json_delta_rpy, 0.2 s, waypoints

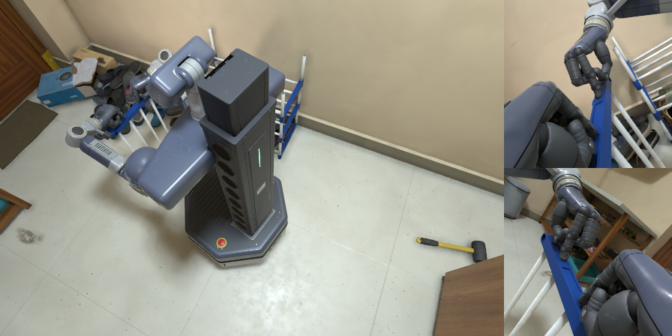R 559 -43 582, 11 47 -87, 33 81 48, 0, tips 22 44 81, 17 52 126, 6 43 75, -10 40 66, -23 38 60. L 544 65 582, 11 -47 -87, -33 81 -48, 0, tips 21 -44 80, 17 -52 126, 6 -44 74, -10 -40 66, -23 -39 60. Base. Camera -450 320 1586, 33 -35 -88, -79 -62 -5

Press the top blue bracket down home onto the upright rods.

{"right": {"position": {"x": -0.9, "y": -0.2, "z": -22.8}, "rotation": {"roll": -1.9, "pitch": 2.0, "yaw": 0.1}, "thumb": {"thumb_x": 0.6, "thumb_y": 0.1, "thumb_z": 0.2}, "index": {"index_x": 4.9, "index_y": -24.4, "index_z": -10.7}, "middle": {"middle_x": 0.0, "middle_y": 0.0, "middle_z": -0.1}, "ring": {"ring_x": 0.0, "ring_y": 0.0, "ring_z": -0.1}, "little": {"little_x": 0.1, "little_y": -0.1, "little_z": 0.5}}, "left": {"position": {"x": -1.2, "y": -0.6, "z": -29.0}, "rotation": {"roll": 2.2, "pitch": 2.2, "yaw": -0.2}, "thumb": {"thumb_x": 0.0, "thumb_y": 0.1, "thumb_z": -0.2}, "index": {"index_x": 4.8, "index_y": 25.0, "index_z": -11.0}, "middle": {"middle_x": 0.0, "middle_y": 0.4, "middle_z": 0.7}, "ring": {"ring_x": 0.0, "ring_y": 0.0, "ring_z": -0.1}, "little": {"little_x": 0.9, "little_y": 0.7, "little_z": 0.5}}, "base": {"forward": -0.3, "left": -0.1, "turn_left": 0.0}}
